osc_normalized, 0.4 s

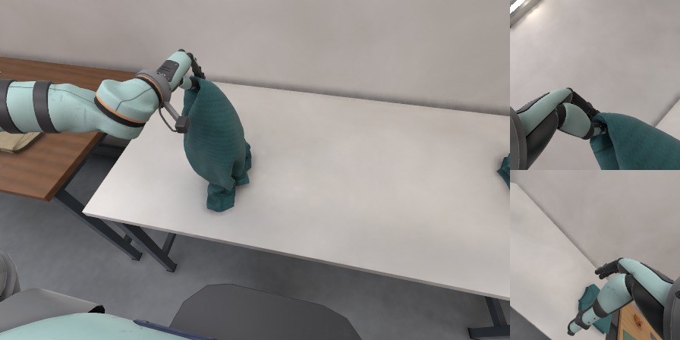R 305 -470 1386, 0 0 -100, 100 0 0, 81, tips 13 -10 103, 18 89 104, 3 90 105. L 513 232 1181, 69 -12 -71, -70 13 -70, 1, tips 12 -28 105, 18 -42 105, 3 -42 107. Base. Head 12 52. Camera 79 15 1484, 58 13 -80, 21 -98 -1

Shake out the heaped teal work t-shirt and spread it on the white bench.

[0.000, 0.000, 0.000, 0.000, 0.000, 0.000, -1.00, 0.000, 0.000, 0.000, 0.000, 0.000, 0.000, 0.000, 0.000, 0.000, 0.025, -0.098, 0.235, -0.004, -0.021, -0.028, 1.00, 0.000, 0.000, 0.000, 0.000, 0.000, 0.000, 0.000, 0.000, 0.000, 0.000, 0.000, 0.000, 0.000, 0.000]
